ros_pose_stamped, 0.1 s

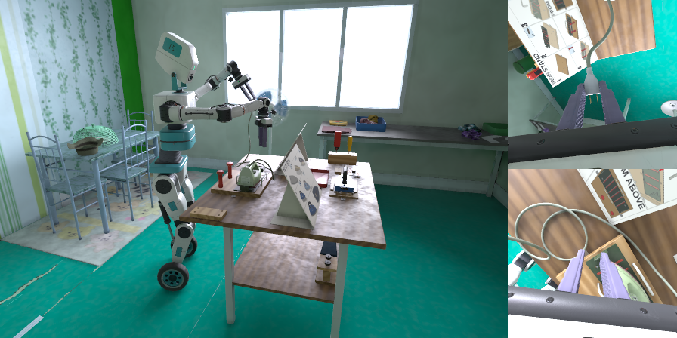R 577 -90 191, -1 -1 -100, 50 -86 0, 30. L 522 250 431, 54 2 -84, -75 47 -47, 26. Base. Camera 479 -2008 679, 2 95 -32, 100 -2 0
right_pose: {position: {x: 0.5771, y: -0.0903, z: 0.1907}, orientation: {x: 0.965, y: 0.261, z: -0.008, w: 0.002}}
right_gripper: {position: 0.0295}
left_pose: {position: {x: 0.5217, y: 0.2499, z: 0.4311}, orientation: {x: -0.497, y: 0.821, z: -0.136, w: 0.245}}
left_gripper: {position: 0.0262}
base: {forward: 0.0000, left: 0.0000, turn_left: 0.000}

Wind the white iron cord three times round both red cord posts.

right_pose: {position: {x: 0.5918, y: -0.0768, z: 0.1567}, orientation: {x: 0.945, y: 0.328, z: 0.001, w: 0.001}}
left_pose: {position: {x: 0.5214, y: 0.2498, z: 0.4313}, orientation: {x: -0.496, y: 0.822, z: -0.136, w: 0.245}}
left_gripper: {position: 0.0166}
base: {forward: 0.0000, left: 0.0001, turn_left: 0.000}
